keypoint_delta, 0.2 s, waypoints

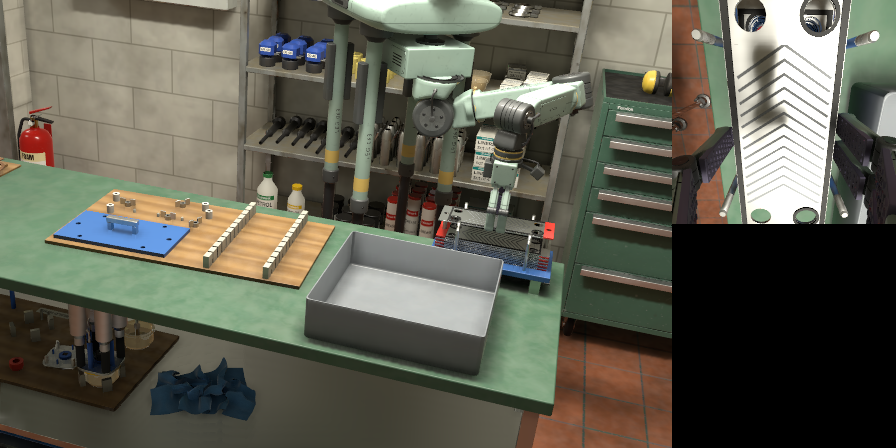R 427 730 1682, 1 100 0, -28 0 -96, 89. Base. Camera 870, 3 42 91, 100 -7 0

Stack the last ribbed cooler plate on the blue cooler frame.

R500513500497500491503500509
